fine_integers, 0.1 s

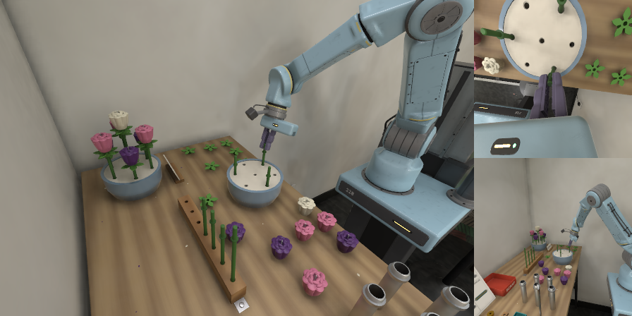R 472 -207 141, 34 11 -93, 31 -95 1, 6. Base. Camera 870 260 482, -45 -71 -54, -85 52 3
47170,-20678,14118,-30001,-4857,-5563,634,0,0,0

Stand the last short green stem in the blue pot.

47169,-20678,13619,-30003,-4857,-5565,382,3,19,0
